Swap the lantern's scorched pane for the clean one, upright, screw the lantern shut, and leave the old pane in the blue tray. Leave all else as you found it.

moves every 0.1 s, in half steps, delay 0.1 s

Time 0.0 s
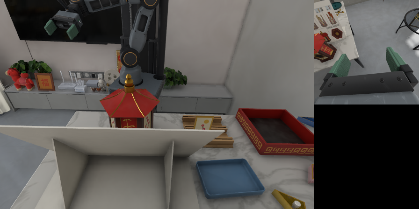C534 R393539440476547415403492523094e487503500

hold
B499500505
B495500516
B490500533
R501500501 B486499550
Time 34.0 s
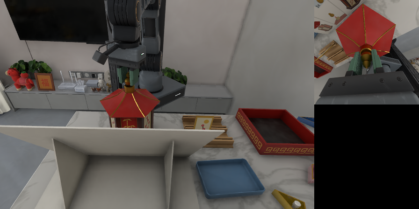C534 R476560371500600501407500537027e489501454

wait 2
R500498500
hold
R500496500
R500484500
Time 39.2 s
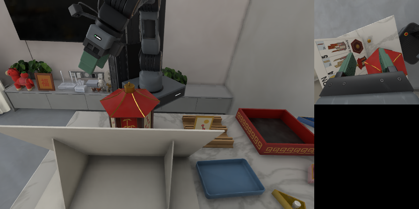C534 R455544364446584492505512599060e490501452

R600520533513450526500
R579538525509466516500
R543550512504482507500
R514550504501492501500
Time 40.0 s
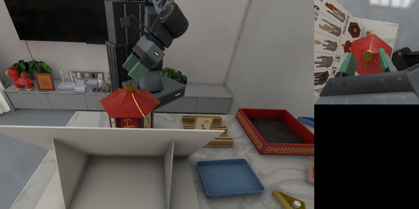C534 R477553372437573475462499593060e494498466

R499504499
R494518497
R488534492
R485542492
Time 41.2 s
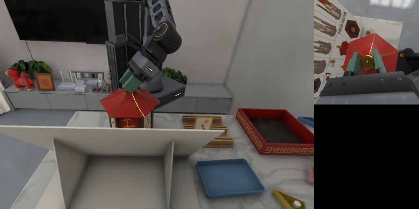C534 R473564370436573474462500593032e494499462

hold
R500484500
R500466500
R500446500
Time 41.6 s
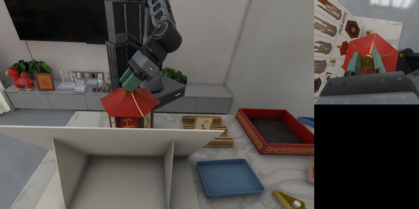C534 R473562370436573474462500593031e494499462

R500432500
R500426500
R499424501
R496424501
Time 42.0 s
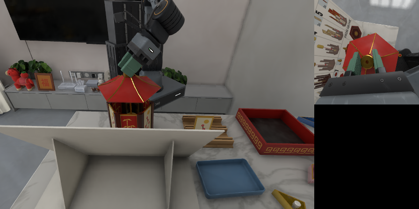C534 R473548370436573474462500593031e493499465

R491428502
R473442509
R448462514
R417490524
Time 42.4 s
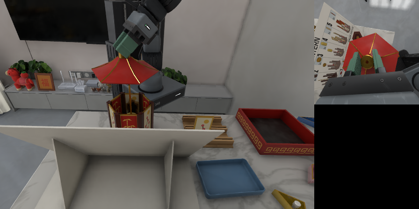C534 R469535371436573474462500593031e493498468

R395514530
R385536534500498500500
R386550532501496501500
R395566530501492501500
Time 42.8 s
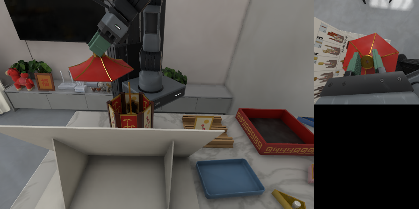C534 R448539377437573474461500592031e492498473

R405578526500488500500
R420594521499484501500
R434606519499484501500
R453618513500484500500
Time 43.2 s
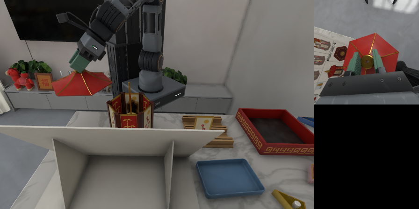C534 R429556382439572468453500588031e491498474

R467622508500486500500
R484618503500488500500
R494604503501492499500
R500578500501496499500
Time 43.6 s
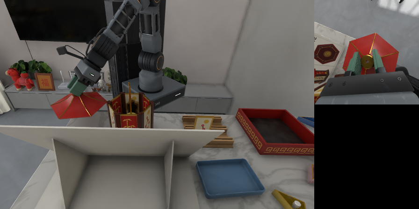C534 R422580383442572462445500584031e487499467

R503552500500498500500
R503528500
R501514501
R500506500
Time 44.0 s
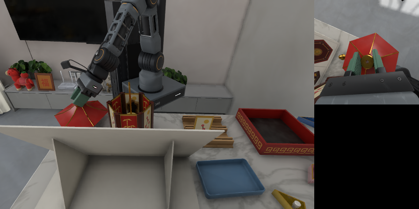C534 R422590383443572462444500583031e484500461

hold
hold
hold
R503516500500496500500
R504532499500494500500
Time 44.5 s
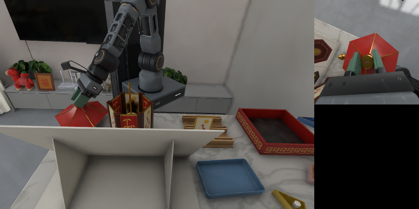C534 R422590383443572461444500583031e483500460

R503540497
R501536499500498500500
R503528500
R501520501500498500525
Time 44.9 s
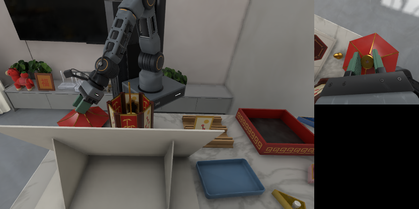C534 R423598383444572460442500581031e481501456

hold
hold
hold
R500502500
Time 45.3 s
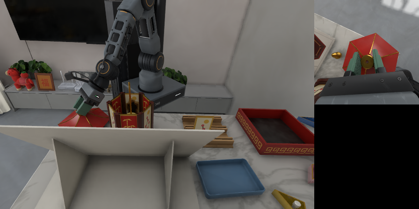C534 R423600383444572459441500581036e480502454

hold
hold
R500500500
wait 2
R504488504
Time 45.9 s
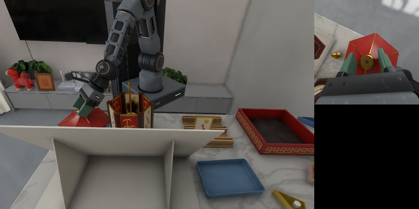C534 R423600383444572459441500581056e480502454

R510472508
R519450512500502500500
R527436518500508500474
R547426528500522500500
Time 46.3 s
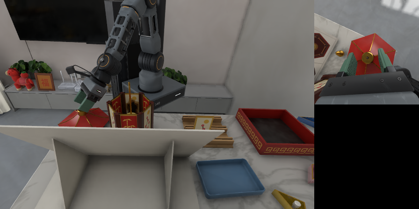C534 R427591386443572461443500582056e485499463

R569426535501538499500
R590430534502548496500
R602438529502554496500
R611444518502556496500
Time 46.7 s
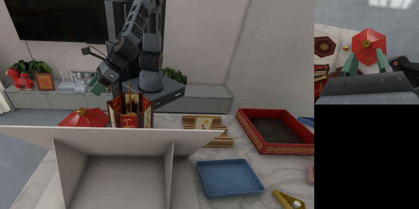C534 R441577392436573477466500594045e491498473

R616448509502550496500
R615454496501534499500
R610464484501516499500
R593482475501506499500
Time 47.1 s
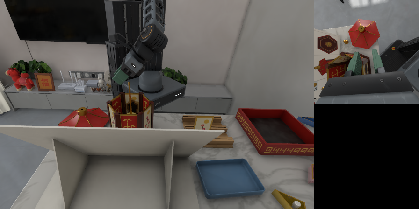C534 R465567393433574496495500600030e492498474

R568502474
R535522476
R511532485
R499524493
